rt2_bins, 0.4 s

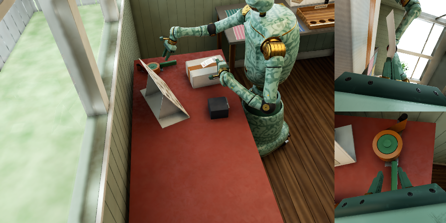R 699 -247 100, 49 13 -86, 34 -94 6, 40. L 352 -1 184, 11 -99 1, 1 1 100, 0. Base. Camera 665 1627 1353, 3 -72 -70, -99 6 -11

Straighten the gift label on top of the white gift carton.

0 116 142 156 116 141 179 172 128 127 125 128 128 128 255 128 128 128
